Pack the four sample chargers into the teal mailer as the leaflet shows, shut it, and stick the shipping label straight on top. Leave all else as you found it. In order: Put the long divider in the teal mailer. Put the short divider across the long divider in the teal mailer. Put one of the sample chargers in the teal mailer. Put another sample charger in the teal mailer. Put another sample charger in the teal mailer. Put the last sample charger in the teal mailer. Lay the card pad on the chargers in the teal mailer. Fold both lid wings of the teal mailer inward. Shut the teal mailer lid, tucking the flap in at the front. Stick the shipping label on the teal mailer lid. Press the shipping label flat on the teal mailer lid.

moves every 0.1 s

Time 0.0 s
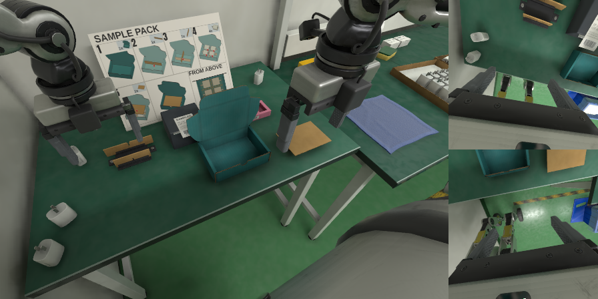C549 R534569316500600500588500548110e605517301 L440582319500600500588500548110e411495261 E471550

hold
hold
R501500502500501500500
R503501504500502501500
R504502507500503501500
R505502509501503501500e504507496
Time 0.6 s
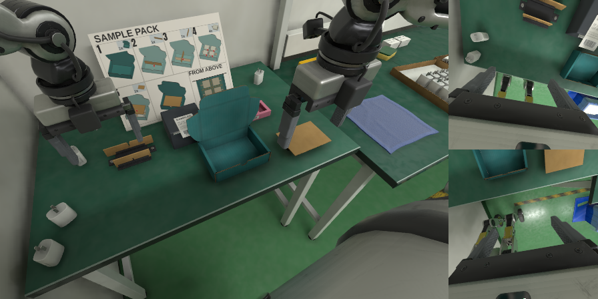C549 R535569318499600500589501545110e605519301 L440582319500600500588500548110e411495261 E471550

R506503510501504502500e505511494
R507505512500504502500
R507507513499504502500
R505509514499504502500
R503510513499504503500e500523500 Le500500499
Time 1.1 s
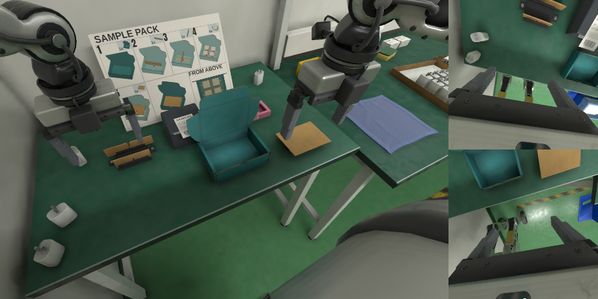C549 R539573325495600500592505538110e607527298 L440582319500600500588500548110e411495261 E471550

R500511513499503503500e496529503
R497512514e494528506
R494513512499500501500e491524508
R490513511499498501500e489523510
R487513511499496501500e486521512
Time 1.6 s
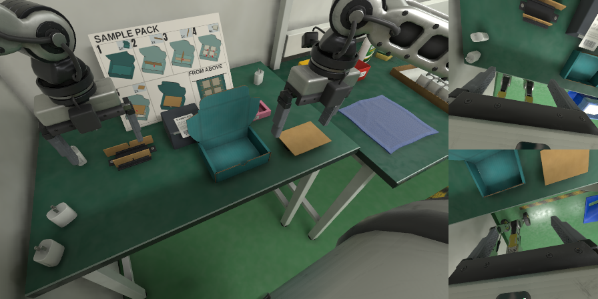C549 R536579332491600498592509538110e603542302 L440582319500600500588500548110e411495261 E471550

R485512511499496500500e484518514
R484510510500495499500e481514516
R483508510501494498500e481512516
R482506509501494498500e481508516
R483504508501494497500e481505516
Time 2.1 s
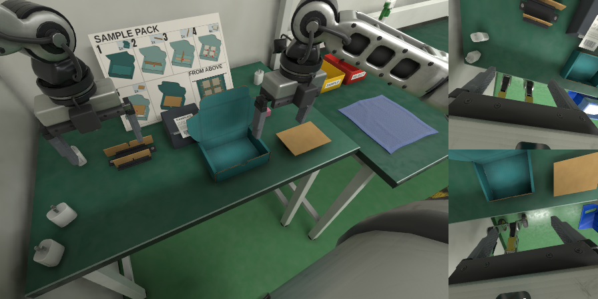C549 R527584337494600497588507547110e593550310 L440582319500600500588500548110e411495261 E471550

R485502507502494497500e483503514
R487501506502495497500e487501511
R490501505502496497500e487499510
R493501504502497498500e491498507
R495500503501498499500
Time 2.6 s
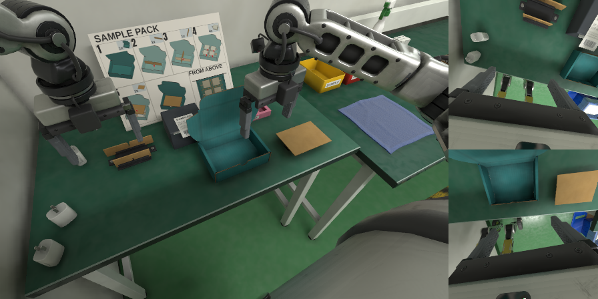C549 R520585340500600500584500555110e586550317 L440582319500600500588500548110e411495261 E471550

hold
hold
hold
B500500498
B501500493
B502500486
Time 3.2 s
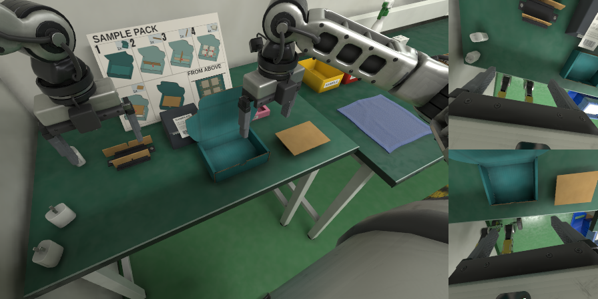C549 R520585341500600500583500555110e585550317 L440582319500600500588500548110e411495261 E471550

B503500478
B504500471
R501500500 L501500500 B505500464
B505500457
L501500501 B506500451
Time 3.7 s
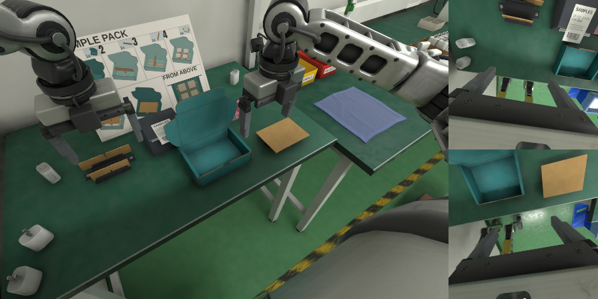C549 R520585341500600500583500555110e587550316 L440582319500600500588500548110e412495263 E471550

B507499445
B508499440
B509500435
R501500500 B509500431
B509499427
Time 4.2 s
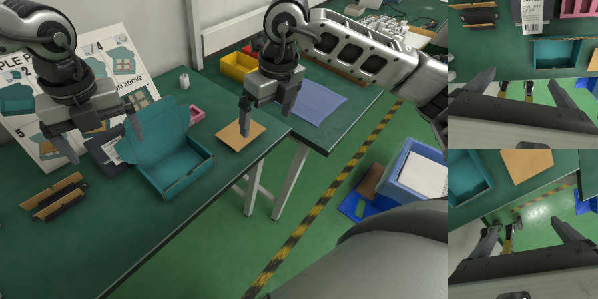C549 R520585341500600500583500555110e585550317 L440582319500600500588500548110e411495261 E471550

B510499424
B510499421
L500500500 B510499420
B511499419
B511500418
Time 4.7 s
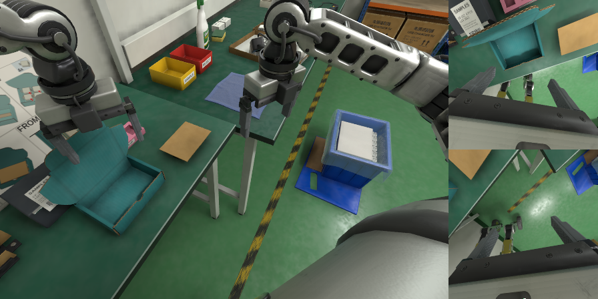C549 R520585341500600500583500555110e585550317 L440582319500600500588500548110e411495261 E471550

B510500418
B510499420
B510499422
B510499424
B510499427
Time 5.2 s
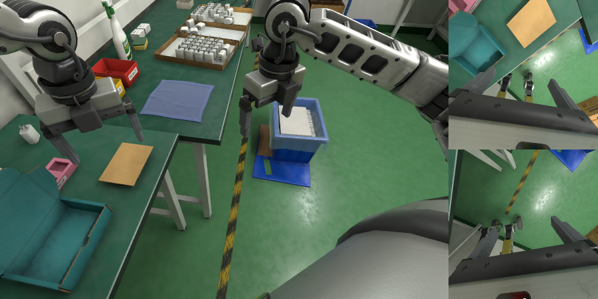C549 R520585341500600500583500555110e585550317 L440582319500600500588500548110e411495261 E471550

B509499431
B508500435
B508500439
B507500445
B506500451
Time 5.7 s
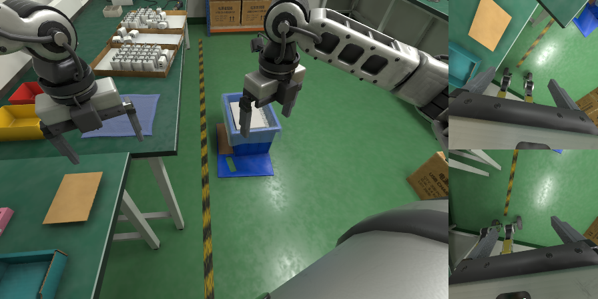C549 R520585341500600500583500555110e585550317 L440582319500600500588500548110e411495261 E471550

B506500457
R499500499 B505499463
R499500500 L499500500 B504499471
B503500478
L499500499 B502500485
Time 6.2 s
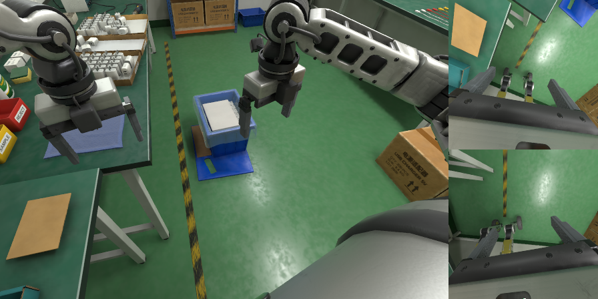C549 R520585341500600500583500555110e585550317 L440582319500600500588500548110e411495261 E471550

R498500500 B501500493
B504500498
B514500500
B527500500
B540500500
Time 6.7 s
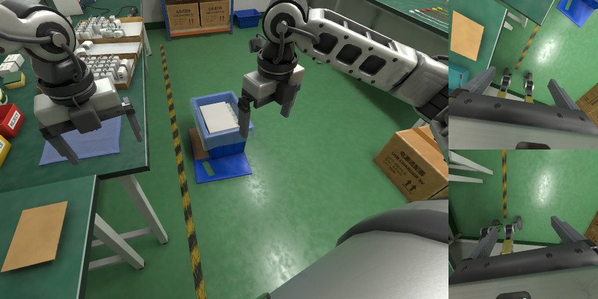C549 R520585341500600500583500555110e584550319 L440581319500600500588500548110e410495263 E471550

B551500500
B558500500
B560500500
B560500500
B556500500
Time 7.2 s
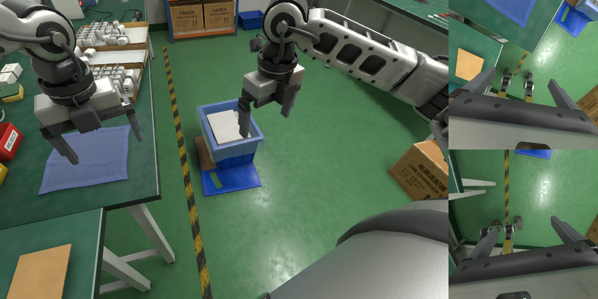C549 R520585341500600500583500555110e585550317 L440582319500600500588500548110e411495261 E471550

B550500499
B540500499
B528500500
B514500500
B504500502
